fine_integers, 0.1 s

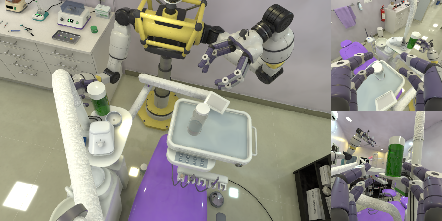R 734 -324 1121, 34 85 40, 90 -42 14, 105, tips 29 -65 235, 29 65 235, -29 65 235, -29 -65 235. L 735 316 1508, 56 -58 -59, -73 -68 -3, 89, tips 29 58 234, 29 -57 234, -29 -57 234, -29 58 234. Camera 1407 196 2167, -55 -5 -84, -22 97 9
73384,-32353,112070,-10725,-8529,-18201,10475,2945,-6546,23468,2948,6489,23466,-2948,6492,23466,-2948,-6461,23464,73520,31588,150767,23157,-10223,11967,8938,2948,5770,23444,2948,-5728,23446,-2948,-5742,23422,-2948,5770,23429

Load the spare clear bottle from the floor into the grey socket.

73322,-31084,106712,-11442,-8476,-18268,10510,2946,-6525,23467,2948,6532,23469,-2948,6533,23469,-2948,-6503,23466,73573,31583,150704,23121,-10243,11907,8937,2948,5750,23435,2948,-5757,23447,-2948,-5729,23421,-2948,5732,23412
